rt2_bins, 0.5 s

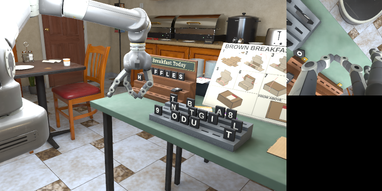R 601 46 69, 0 0 -100, -62 78 0, 0, tips 0 -12 176, 30 110 168, 0 8 178, -30 110 168. Base. Camera -73 -571 340, 72 63 -29, 66 -75 1

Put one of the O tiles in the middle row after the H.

0 129 127 131 128 128 128 209 128 110 129 128 136 123 128 149 130 128 136 122 128 128 128
